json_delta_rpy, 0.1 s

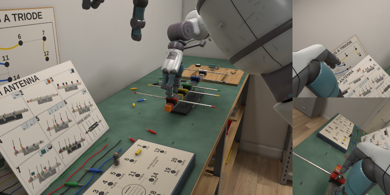R 645 122 130, 0 0 -100, 2 100 0, 24, tips 22 27 153, 22 88 154, 9 55 93. L 626 549 452, 41 -7 -91, -89 16 -42, 119, tips 21 14 152, 30 -130 154, 6 -130 154. Base. Camera 286 1055 498, 42 -83 -37, -89 -45 0

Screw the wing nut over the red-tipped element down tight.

{"right": {"grip": 0.21, "index": {"index_x": -0.2, "index_y": 1.1, "index_z": 0.7}}}
